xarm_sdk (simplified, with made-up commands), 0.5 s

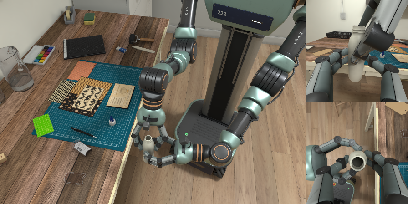R 683 -93 142, 38 13 -91, 34 -94 0, 33, tips 0 -25 145, 12 24 146, -12 26 146. L 683 -91 121, 37 -93 -7, -93 -37 0, 32, tips 0 24 145, 12 -25 146, -12 -25 146. Camera 1040 124 833, -58 -33 -75, -49 87 0
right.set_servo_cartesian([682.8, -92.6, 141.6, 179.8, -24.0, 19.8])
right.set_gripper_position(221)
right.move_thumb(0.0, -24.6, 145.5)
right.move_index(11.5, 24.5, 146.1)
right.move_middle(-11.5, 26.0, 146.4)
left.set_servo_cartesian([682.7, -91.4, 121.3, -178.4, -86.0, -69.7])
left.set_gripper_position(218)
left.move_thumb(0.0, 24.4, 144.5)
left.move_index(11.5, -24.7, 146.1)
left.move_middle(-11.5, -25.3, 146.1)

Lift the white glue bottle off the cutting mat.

right.set_servo_cartesian([682.9, -92.9, 141.6, 179.7, -24.0, 19.9])
right.set_gripper_position(369)
right.move_thumb(0.0, -38.5, 144.8)
right.move_index(11.5, 34.1, 146.2)
right.move_middle(-11.5, 34.7, 146.5)
left.set_servo_cartesian([682.6, -90.9, 121.6, -178.4, -86.0, -69.8])
left.set_gripper_position(120)
left.move_thumb(0.0, -8.6, 128.5)
left.move_index(11.5, 3.1, 135.3)
left.move_middle(-11.5, 3.4, 135.3)
